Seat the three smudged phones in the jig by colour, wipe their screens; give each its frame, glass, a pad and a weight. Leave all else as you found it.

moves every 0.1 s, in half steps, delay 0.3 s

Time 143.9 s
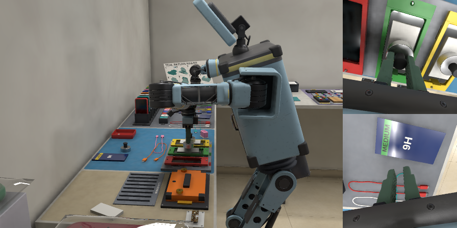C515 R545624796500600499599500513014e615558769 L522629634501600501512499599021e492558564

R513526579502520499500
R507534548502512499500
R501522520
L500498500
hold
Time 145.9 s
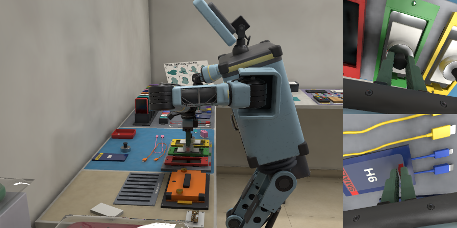C515 R552641829499600500599501486006e597561771 L522633634501600501511499599021e492560565

R500492500
R500492500
R500492500
hold
hold
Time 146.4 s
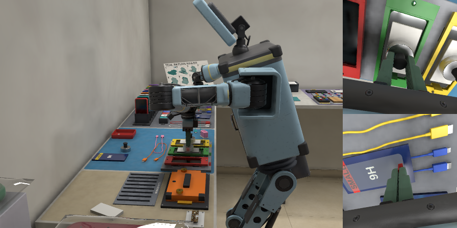C515 R552639829499600500599501486001e598561771 L522633634501600501511499599021e492560565

hold
L500502500500500500516
hold
hold
hold
R500486500 L497488497500496500500
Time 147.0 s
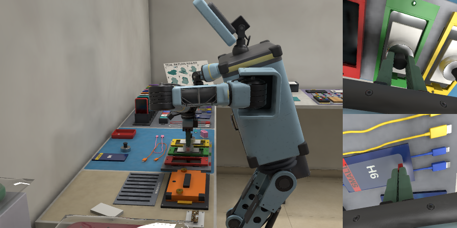C515 R552638829499600500599501486001e598561771 L522633634501600501511499599027e492560565

R499450498 L490458486500490500500
R496420485 L476440465500476500529
R489414453502500499500e554492494 L453456432500452500500
R482430420e562498492 L435482406500432500500e514486384
R477462390502500499500e559502488 L426496396500426500500e527492377
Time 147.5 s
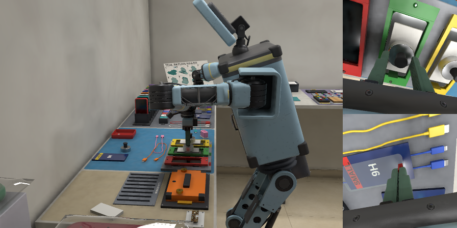C515 R552634829499600500599501486001e600560771 L521629633501600501508499600037e492558563

R473488377e549498489 L425496398500426500500e537492382
R474504372500500500500e535500491 L427504398499424498500e543502391
R471504371e523500494 L427502398500424500500e548502400
R471502371501500502500e510500497 L427498398498426501500e549500412
R471504369 L426500396498426501500e550502424
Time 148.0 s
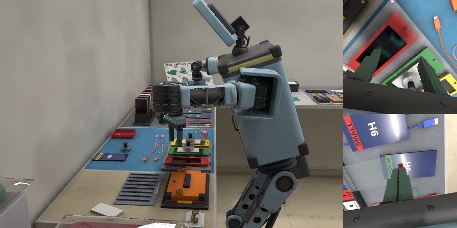C515 R547620807499600503599502485001e615558769 L504623610501600501452499588066e497554534

R471502371 L424500396498426501500e549502435
R473502370500500500500 L427500398500424500500e547502444
R473504370 L429502397500424500500e541504454
R471502371 L427500398498426501500
R472502375500500500500 L427500398498428501500
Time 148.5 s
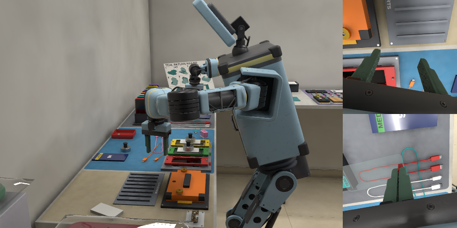C515 R539620773497600505599503485001e617558768 L484623583500600501407500536066e510554511

R472502375 L425500398500426500500
R474502372500500500500 L425500398500424500500
R474502372 L427500398498426501500
R476502374502502499500e372502487 L427500399498428501500e495498503
R480500373e361500475 L437510411498434501500e489500511
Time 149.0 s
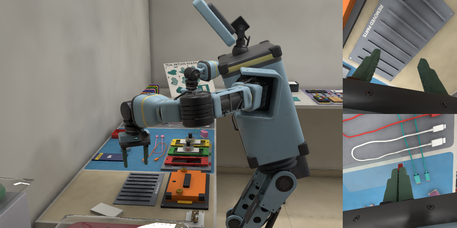C515 R531620739497600506599504486001e600558771 L464624555501600501406501467066e519556502

R485500374502500501500e359502461 L455528440498456501500
R490502372e359506445 L477538469501478502500
R495500373e362506427 L491522490501492502500
R500500371500500500500e366508410 L498506499
R505500372502500499500e372510396
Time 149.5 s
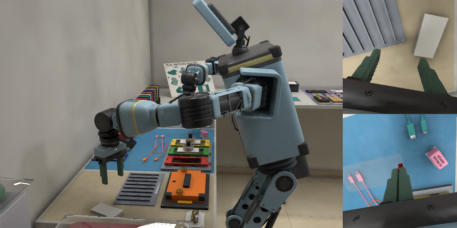C515 R525620704497600508599504485001e565560766 L447627531501600500442501419066e517557503

R509500371e383510382
R513500372e402510373
R517500371501500502500e414510364
R517500371502500501500e430508357
R517500371e446508355
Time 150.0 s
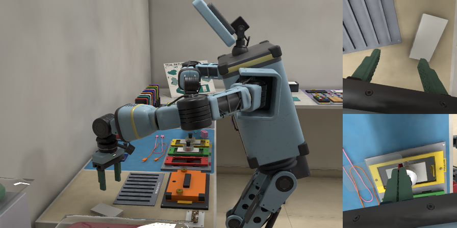C515 R524621670496599510599505486001e529562741 L445630530501600501445501417066e516558504

R517498371
R518502381500500500500
R513500401
R510500431501500502500
R504500468
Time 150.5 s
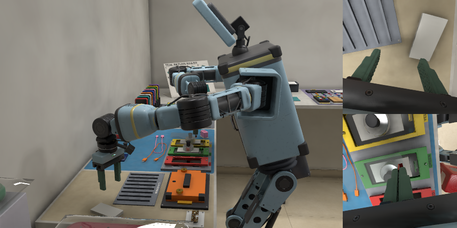C515 R529621635496599512599506485001e512564703 L445630530500600501445501417066e516558504

hold
R499500502
hold
B500501500
B500507500
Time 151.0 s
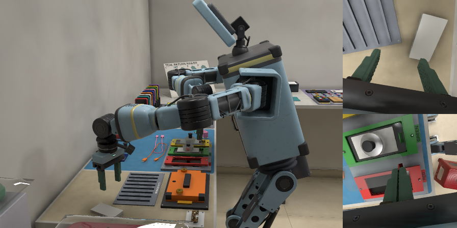C515 R531621620495599513599507485001e511564686 L445629530500600501445501417066e516558504

B500516500
B500523500
L498504494500500500500 B500527500
B500526500
L501498502 B500522500
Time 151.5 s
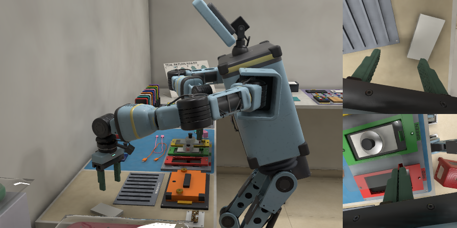C515 R530621618495599512599507485001e510564683 L445629528500600500445500417066e516558501

B500515500
hold
hold
hold
hold
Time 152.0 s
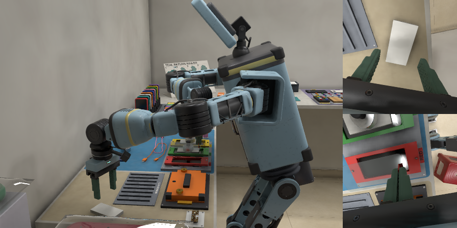C515 R528621604495599513599507485001e508564671 L443630515500600501445501417066e514558488

hold
hold
hold
hold
R501530502
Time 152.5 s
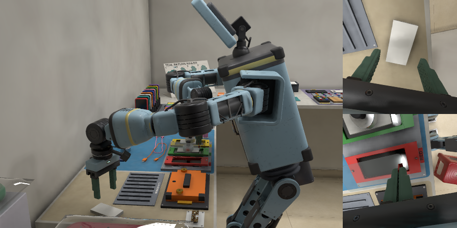C515 R528621605495599512599507485001e508564671 L443629515500600500445500417066e514558488

R502558501
R502564501
R500552500
R500530500
R501510502
